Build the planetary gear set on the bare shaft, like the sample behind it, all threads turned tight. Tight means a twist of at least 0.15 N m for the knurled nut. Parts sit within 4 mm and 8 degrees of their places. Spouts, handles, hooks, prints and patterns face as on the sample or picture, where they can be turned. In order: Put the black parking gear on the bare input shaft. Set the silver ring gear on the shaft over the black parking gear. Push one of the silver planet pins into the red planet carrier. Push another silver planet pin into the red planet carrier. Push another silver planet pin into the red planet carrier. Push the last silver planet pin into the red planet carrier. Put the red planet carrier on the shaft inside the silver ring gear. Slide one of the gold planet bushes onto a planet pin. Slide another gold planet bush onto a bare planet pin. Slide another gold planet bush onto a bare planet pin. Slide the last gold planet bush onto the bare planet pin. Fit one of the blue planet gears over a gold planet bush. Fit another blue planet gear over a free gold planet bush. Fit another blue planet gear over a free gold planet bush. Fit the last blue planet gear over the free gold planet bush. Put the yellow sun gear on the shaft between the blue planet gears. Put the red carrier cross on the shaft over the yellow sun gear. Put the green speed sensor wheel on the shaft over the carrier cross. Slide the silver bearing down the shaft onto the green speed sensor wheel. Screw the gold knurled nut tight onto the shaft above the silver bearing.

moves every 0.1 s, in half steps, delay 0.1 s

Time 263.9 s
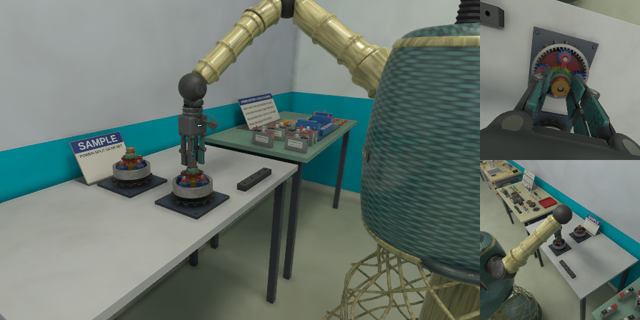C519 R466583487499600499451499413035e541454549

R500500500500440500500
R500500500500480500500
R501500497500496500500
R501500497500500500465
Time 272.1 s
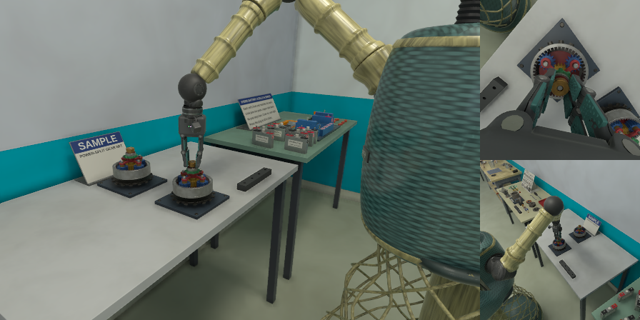C519 R465584487499600499400499509026e540442533

R504500500499606498500
R504500500499606498500
R503500498501606497500
R503500498500600496500e493478427
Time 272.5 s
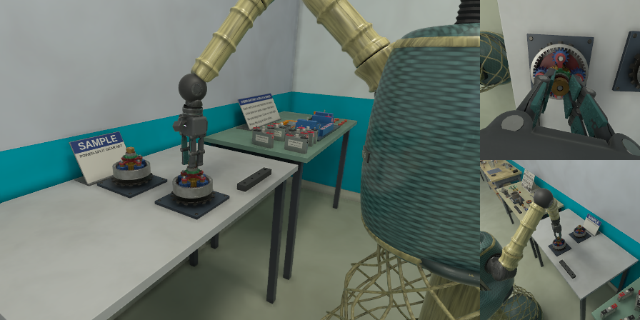C519 R465584487499600499437500578026e539434516

R504498500499578498500
R504498500499552498500
R504498500499538498500
R504498500499534498500
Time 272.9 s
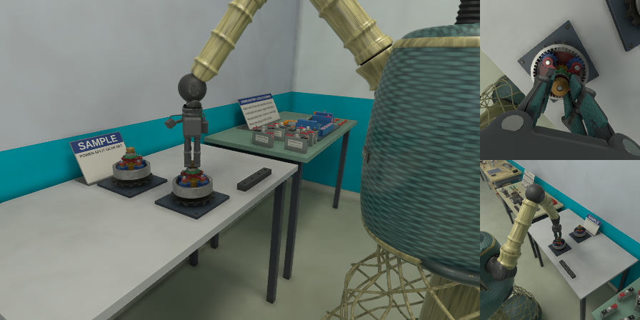C519 R465584487499600500491500600026e537430504

R504498500499534498500
R503498498499540498500
R504498500499566498500
R504500500499586498500
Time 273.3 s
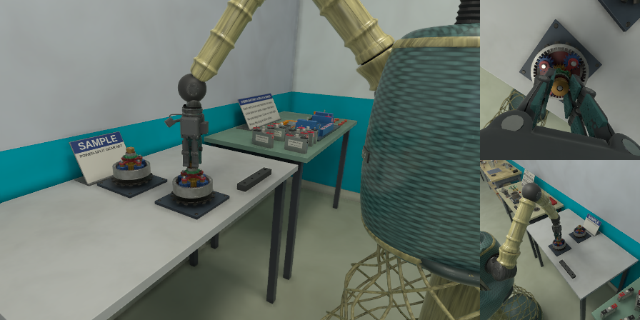C519 R465584487499600500518500598026e537429497

R504498500499574498500
R504498500499550498500
R504498500499538498500
R504498500499536498500e498498482
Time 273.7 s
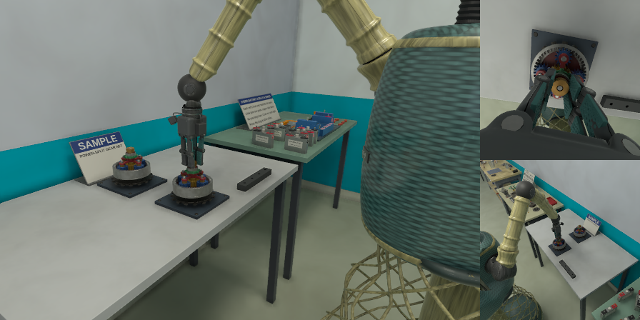C519 R465584487500600499565501576026e536428486

R504498500499534498500
R504498500499540498500
R504500500499564498500
R504500500499590498500
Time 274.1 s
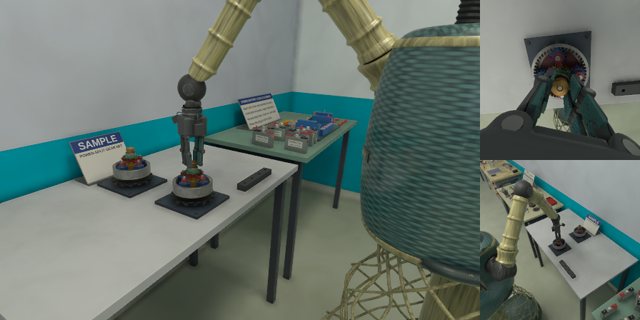C519 R465584487500600499583501555026e535428481

R504500500499604498500
R504500500499600498510
R504498500500564500500
R504498500502522499500
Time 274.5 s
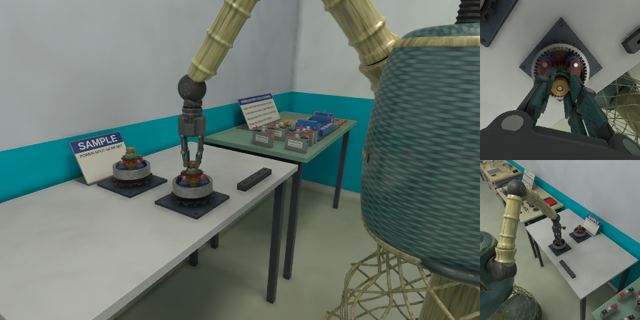C519 R465584487499600498599500487027e534429466

hold
R500502500500492500500
R499500498500454500500
R500500500500416500500
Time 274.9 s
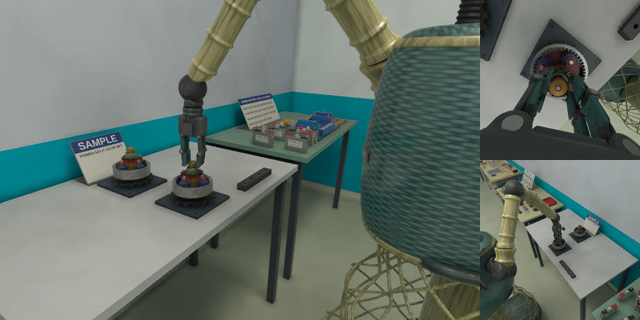C519 R466584487499600499598500480036e534429463

R501500502500398500500e507490583
R500500500500396500500
R499498498501396502500
R499498498501396502500
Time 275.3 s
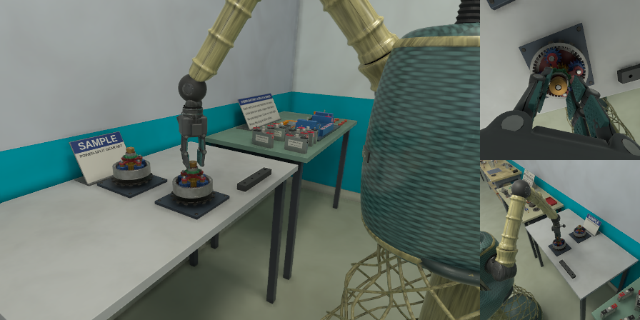C519 R466584487500600499587500549036e535428479

R500500500503396501500
R500500500502396499500e506510581
R501500497500394500500
R500500500500394500500
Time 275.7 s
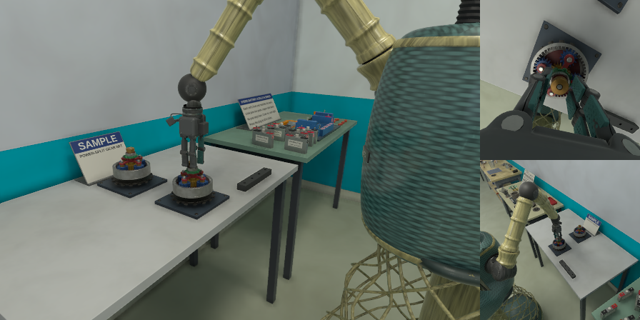C519 R466584487500600500526500596036e537429496

R500500500501396502500
R500500500501396502500
R502500499500396500500
R500500500500396500500
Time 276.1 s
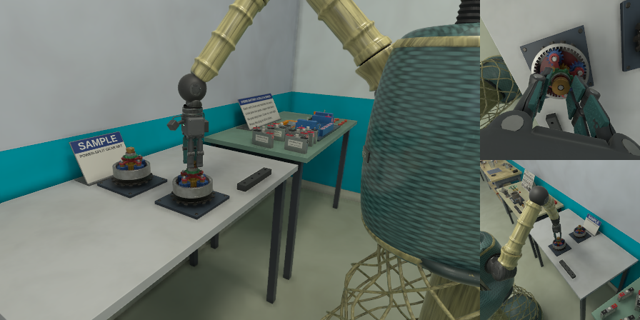C519 R466584487500600500449500586036e538433513

R500500500501396502500e507538583
R500500500501396502500
R500500500501396502500
R500500500502394499500
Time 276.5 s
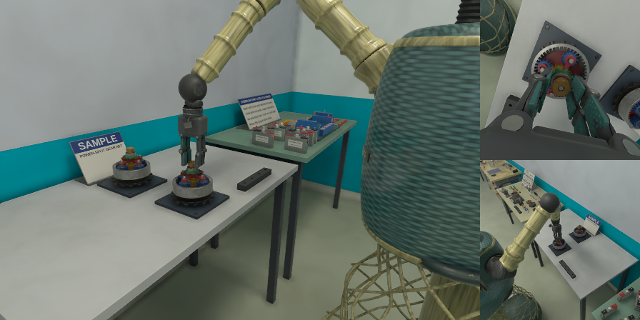C519 R466584487499600500403499524036e539441531

R502500499502396499500
R501500497501396502500e506548562
R502500499501396502500
R500500500500394500500
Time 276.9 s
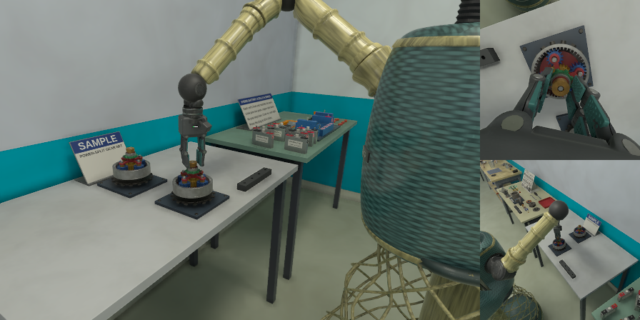C519 R466584487499600500415499447036e540450545

R499500498500394500500
R499502498501402502500e504542540
R500500500501440502500
hold
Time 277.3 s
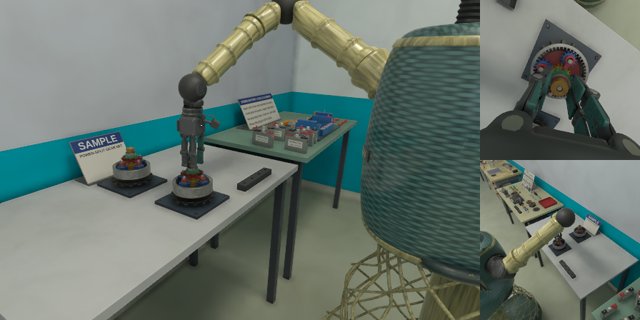C519 R466584487499600499477499403036e541460554

R501498497500498500500
R501498497500500500464
hold
R500500500
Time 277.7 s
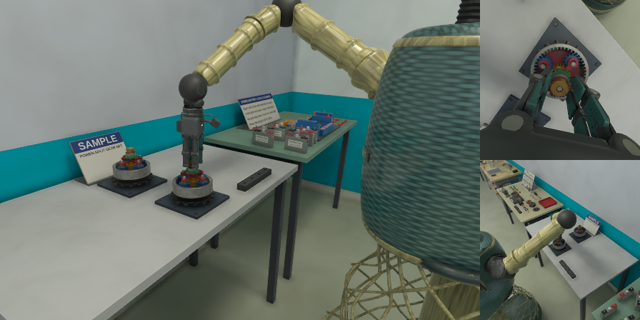C519 R466584487499600499486499401036e541461556

hold
hold
hold
R502500499499544498505
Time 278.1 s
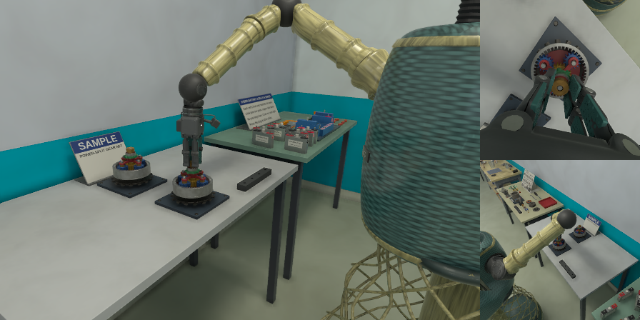C519 R466584487499600499486499401025e541461556

R502500499499588498500e497468469
R503500498499606498500
R503500498499606498500
R503500498499606498500e496458451
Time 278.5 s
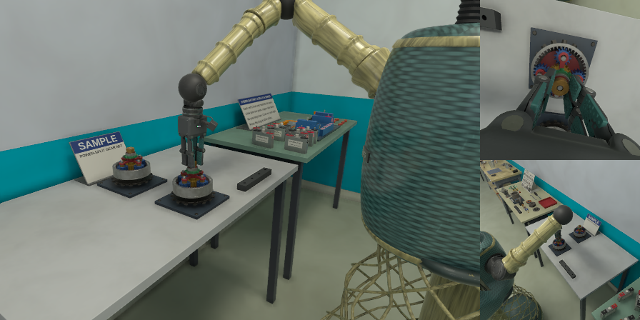C519 R466584487499600499431499427026e541455550

R503500498499608498500
R503502498497608499500
R503502498499606498500
R503500498499606498500
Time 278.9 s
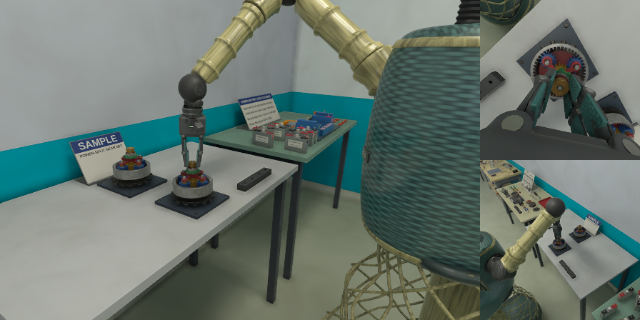C519 R466584487499600499400499499026e540445538

R503500498499606498500e492460430
R503500498499608498500
R504502500499606498500
R503500498498606497500
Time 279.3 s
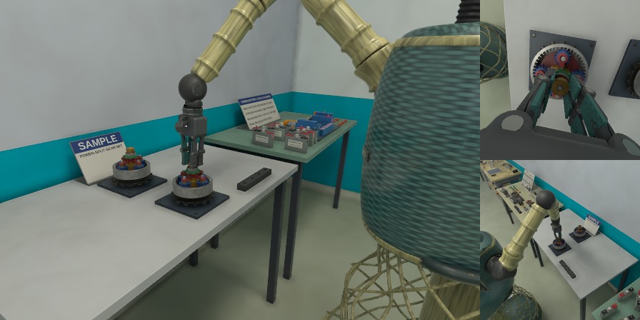C519 R465584487499600499430500571026e539436522

R503500498498606497500
R504500500499608498500
R504500500499604498500e493484424
R501498497500482500500
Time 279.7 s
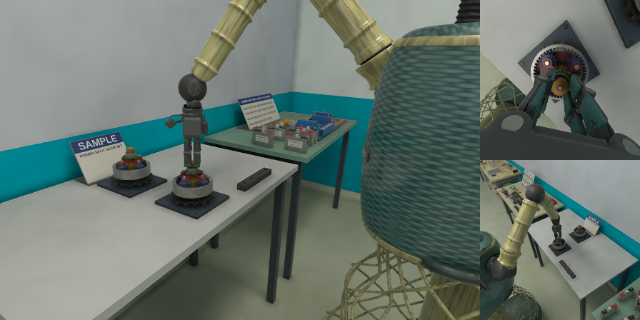C519 R465584487499600499501501600026e537430504

hold
hold
hold
hold
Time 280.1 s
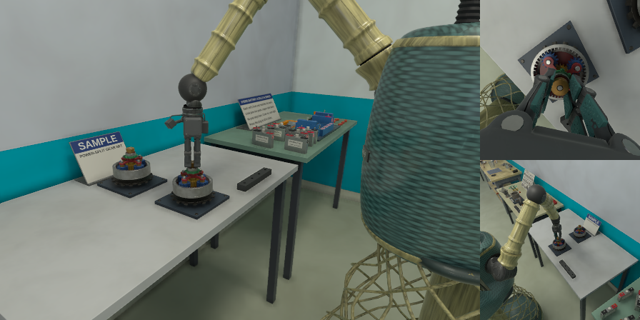C519 R465584487499600499484501599026e537431506

R502498499500516500490
R502498499500534500500
R502498499500538500500
R502498499500532500500
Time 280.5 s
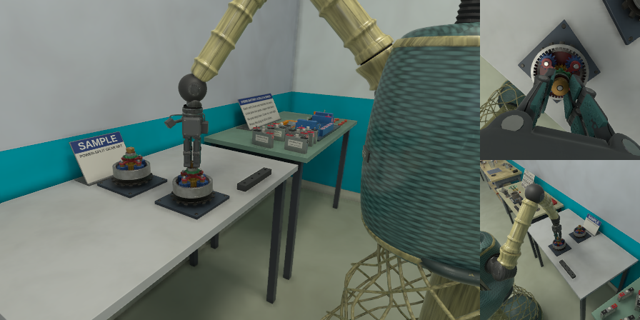C519 R465584487499600499500501600026e537430503

R502498499499522498500
R502498499500512500500
R502500499500498500500
hold
